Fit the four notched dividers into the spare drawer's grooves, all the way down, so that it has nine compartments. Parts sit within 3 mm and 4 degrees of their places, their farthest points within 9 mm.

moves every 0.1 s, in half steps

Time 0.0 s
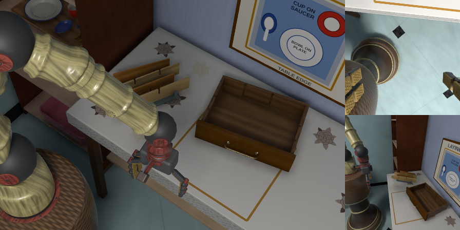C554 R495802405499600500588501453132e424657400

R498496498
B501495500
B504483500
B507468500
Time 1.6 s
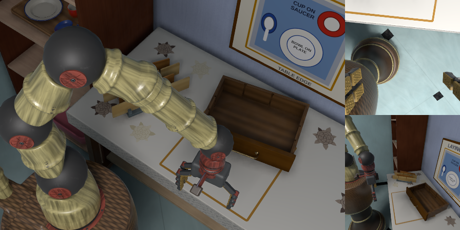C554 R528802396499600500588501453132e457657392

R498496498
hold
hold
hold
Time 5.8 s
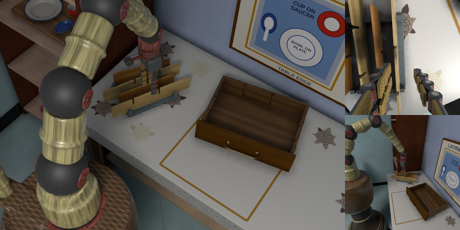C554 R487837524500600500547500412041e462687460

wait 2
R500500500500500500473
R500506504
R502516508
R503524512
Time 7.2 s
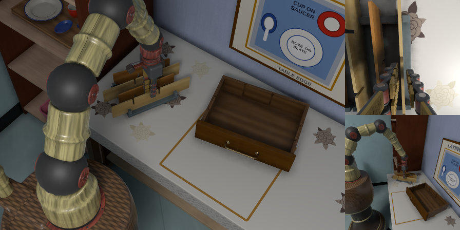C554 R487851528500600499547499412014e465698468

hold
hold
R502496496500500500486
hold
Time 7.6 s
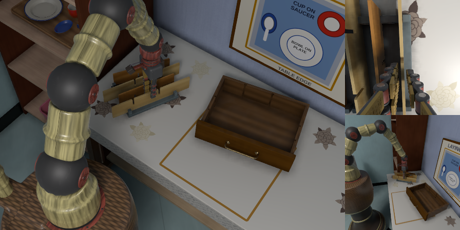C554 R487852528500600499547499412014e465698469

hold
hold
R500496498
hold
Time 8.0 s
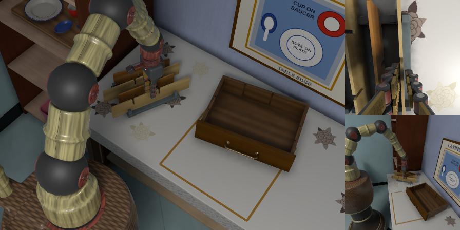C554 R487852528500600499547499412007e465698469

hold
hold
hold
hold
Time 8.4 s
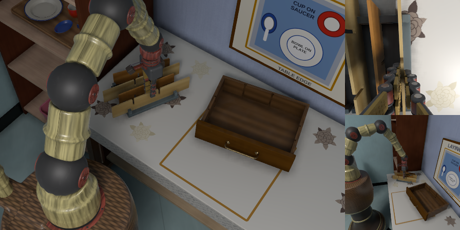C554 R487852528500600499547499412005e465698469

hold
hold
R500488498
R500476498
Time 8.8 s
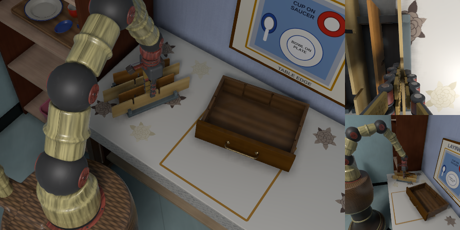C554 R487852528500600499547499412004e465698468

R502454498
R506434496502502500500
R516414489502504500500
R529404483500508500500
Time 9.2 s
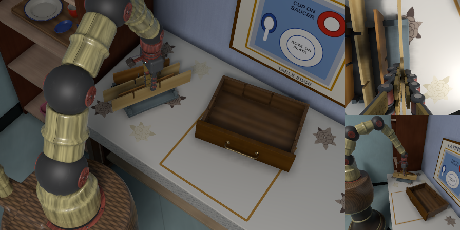C554 R489840528501600501546500411004e464690463

R551408476500514500500
R571418471500520500500
R587434464500524500500
R594446460500526498500
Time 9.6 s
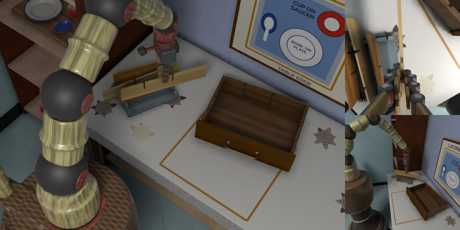C554 R502823522500600501534501406004e467681453

R600460456498528498500
R604468456500530498500
R606478453500532500500
R608484453500532500500
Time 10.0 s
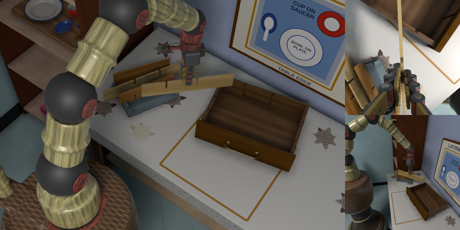C554 R523817514501600501513501401004e476679447

R608488453498530500500
R608492453498530500500
R606496453500530498500
R606498453500530498500
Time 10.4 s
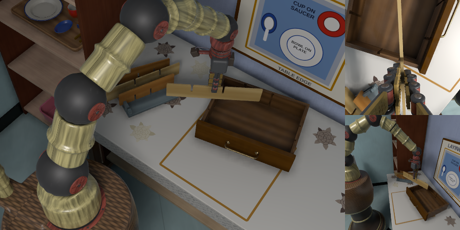C554 R543816506500600500494500400004e487683443

R606502453500530498500
R604508456500530500500
R600520458500530500500
R594528462500528498500
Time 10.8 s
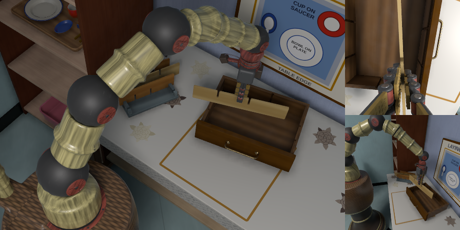C554 R565818497499600500473500404004e499689441

R573540467500520498500
R549546478500514498500
R524540489
R506526496
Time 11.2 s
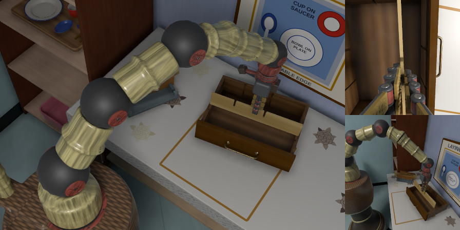C554 R580828491499600500459500409004e508698441

hold
R496498500
hold
hold
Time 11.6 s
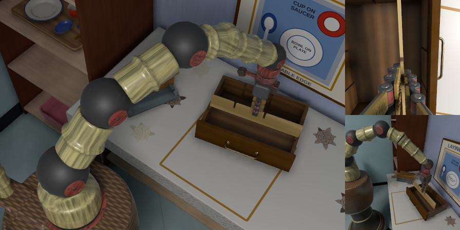C554 R580829491500600500460500408004e508699441

hold
hold
R494496500
R492496500
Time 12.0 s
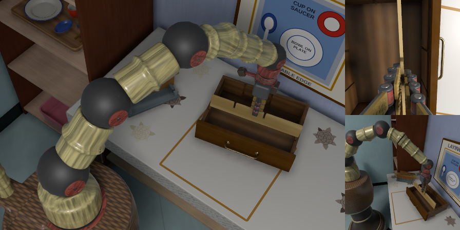C554 R579829491500600500460500408004e508699441

hold
hold
hold
R498502500
R496510502
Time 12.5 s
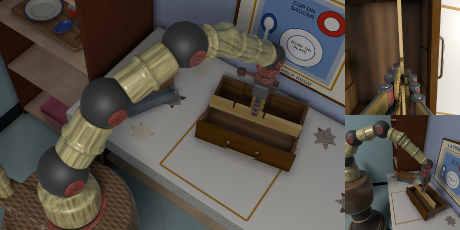C554 R579830491500600500460500408004e508699441

R496518502498502500500
R496522502
R496522500
R496520500
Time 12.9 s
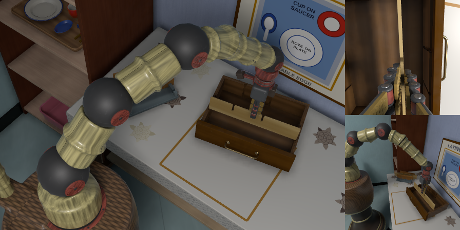C554 R579835492499600499459499409004e510702443

R496520498
R496526498
R498536500
R498542500
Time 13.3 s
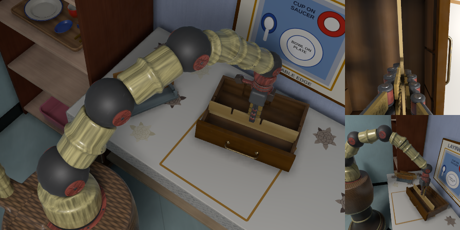C554 R579841492499600499459499409004e511706444

R498544500
R498542498
R498538498
R496532498
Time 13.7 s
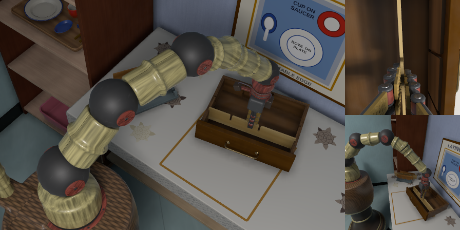C554 R579851492499600499459499409004e514712446

R496522500
R498512500
hold
hold
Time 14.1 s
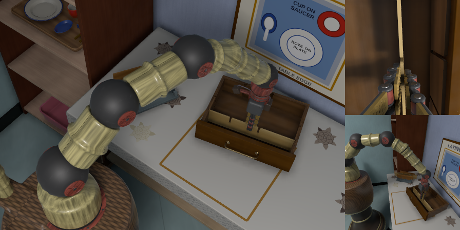C554 R579853492499600499459499409004e514714446

R498502498500500500512
R496500498500500500516
R496498498
hold
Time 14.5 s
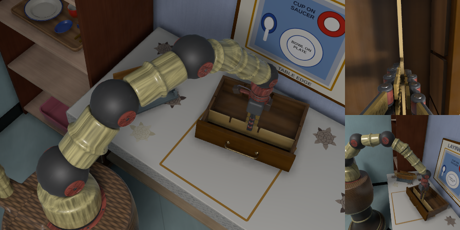C554 R579854492499600499459499409007e514714446

hold
hold
hold
hold
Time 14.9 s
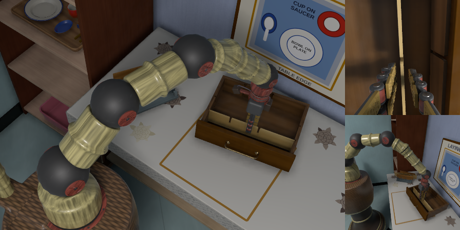C554 R579854492499600499459499409022e514714446

hold
R498486500
R498474500500500500518
R494450502
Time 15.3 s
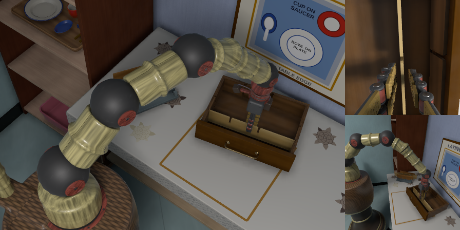C554 R579852492499600499459499409022e514713446

R482436507500496500500
R463426520502490498500
R437434529500486500500
R420444539500480500500
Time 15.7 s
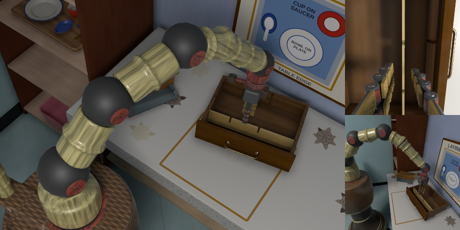C554 R572839495500600500465500406036e507702445

R408456546500476500500
R402464550500474500500
R402464550500474502500
R402466550500474502500
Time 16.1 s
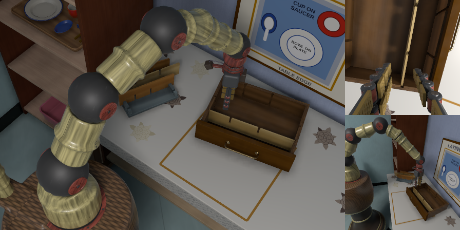C554 R553831505501600500482500402040e495693448

R400468550500474502500
R398468550500474502500
R400470550500474502500
R400470550500474502500
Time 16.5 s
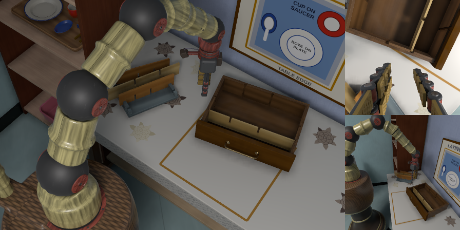C554 R532825516500600500500500400040e483687452

R402472550500474502500
R402474550500474502500
R400478550500472502500
R400480550500472502500
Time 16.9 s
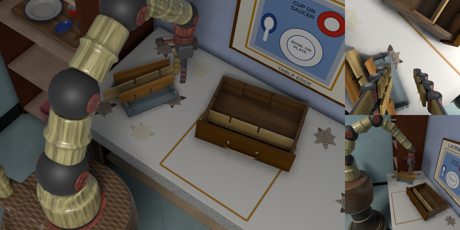C554 R515821525500600499517499401040e472684455

R400486550500474502500
R402496548502474502500
R404510548502476502500
R416532542502478500500
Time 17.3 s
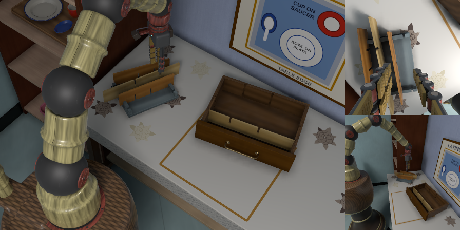C554 R491820537500600500538500407040e462684460

R429550535500482500500
R453562522500488502500
R474560511502494502500
R492546502
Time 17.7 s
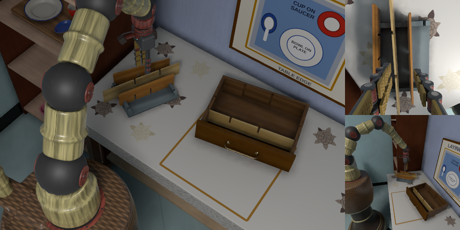C554 R480832543500600499546499411040e458691468

R498526498
R500510496
hold
hold
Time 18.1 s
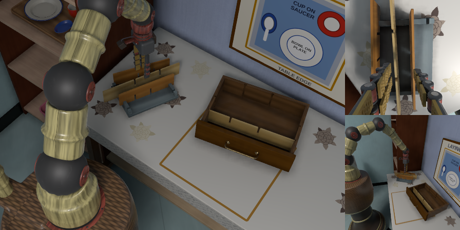C554 R480836543500600500546500411040e459693469

hold
hold
R504496496
R506496496
hold
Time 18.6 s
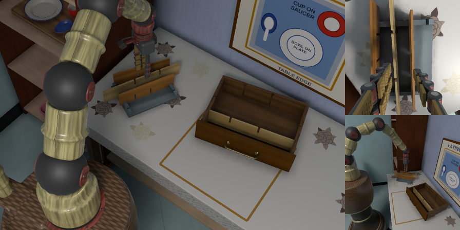C554 R480836543500600500546500411040e459693469

hold
hold
R500502500500500500474
R498508502
R494520506
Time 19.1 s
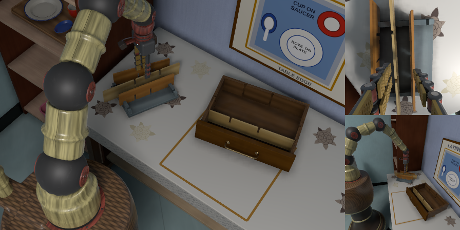C554 R480837543500600500546500411040e459694470

R492528510
R491534512500498500500
R492534510
R494532506
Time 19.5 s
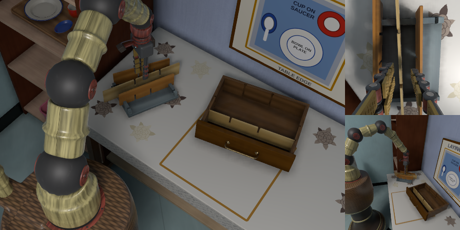C554 R478844546500600499547499412026e459700474

R496530502
R498528498
R500526498
R502518498
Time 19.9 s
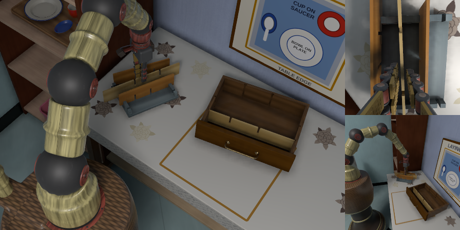C554 R478851547500600499547500412014e459704477

R502510498
hold
hold
R500496496500500500486
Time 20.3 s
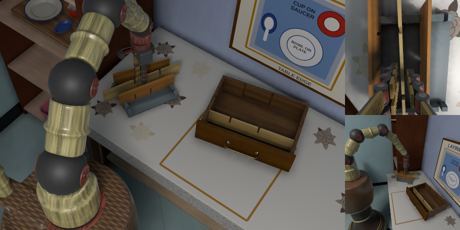C554 R478853547500600500547500412014e459706477

hold
hold
hold
hold
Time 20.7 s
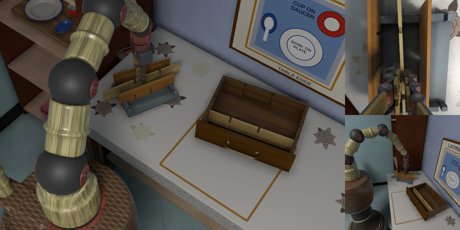C554 R478853547500600499547499412005e459706477

hold
hold
hold
hold
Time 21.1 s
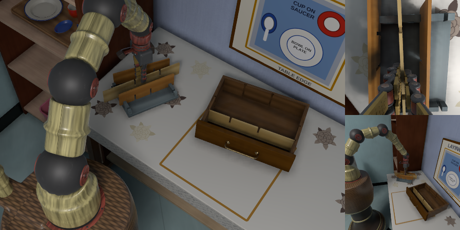C554 R478853547500600499547500412004e459706477

hold
R500488498
R500476498
R502456498
